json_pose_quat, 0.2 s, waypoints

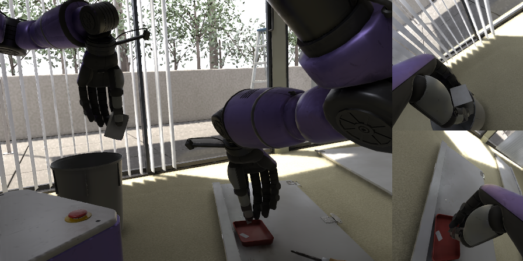R 810 -236 96, -8 -14 -99, 98 15 -10, 0, tips 26 73 216, 37 91 219, 7 89 218, -22 88 213, -48 91 191. L 692 198 405, 0 -13 -99, -51 -85 11, 54, tips 25 -40 218, 36 -119 219, 7 -121 219, -22 -115 213, -48 -118 191. Camera -57 -600 505, 84 53 -15, 53 -85 -6
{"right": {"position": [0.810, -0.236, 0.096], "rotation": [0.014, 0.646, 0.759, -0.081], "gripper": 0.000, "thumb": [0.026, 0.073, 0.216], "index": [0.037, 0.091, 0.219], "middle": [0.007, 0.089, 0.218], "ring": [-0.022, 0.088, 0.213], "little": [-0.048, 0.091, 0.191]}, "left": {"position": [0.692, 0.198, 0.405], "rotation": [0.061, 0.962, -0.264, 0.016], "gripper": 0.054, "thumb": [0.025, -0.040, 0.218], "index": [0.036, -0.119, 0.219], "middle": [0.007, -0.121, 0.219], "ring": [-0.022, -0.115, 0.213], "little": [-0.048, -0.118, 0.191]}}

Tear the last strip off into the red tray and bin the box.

{"right": {"position": [0.810, -0.236, 0.071], "rotation": [0.017, 0.648, 0.758, -0.074], "gripper": 0.001, "thumb": [0.031, 0.079, 0.214], "index": [0.036, 0.082, 0.215], "middle": [0.007, 0.087, 0.217]}, "left": {"position": [0.661, 0.239, 0.398], "rotation": [0.013, 0.962, -0.264, -0.064], "gripper": 0.039, "thumb": [0.026, -0.055, 0.215], "index": [0.037, -0.113, 0.218], "middle": [0.008, -0.117, 0.218], "little": [-0.048, -0.119, 0.191]}}
